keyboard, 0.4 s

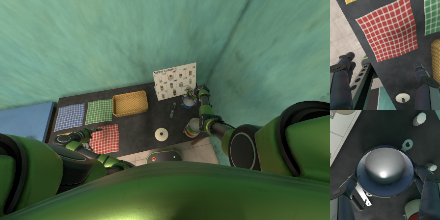R 233 926 538, 0 100 0, 89 0 -45, 112, tips 0 -65 146, 12 64 147, -12 64 147. L -496 798 152, 0 100 0, 24 0 97, 126, tips 0 75 145, 12 -74 147, -12 -74 147. Base. Camera 1002, 0 90 43, 100 0 0

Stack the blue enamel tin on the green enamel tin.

R> a1 r47 s4 x15
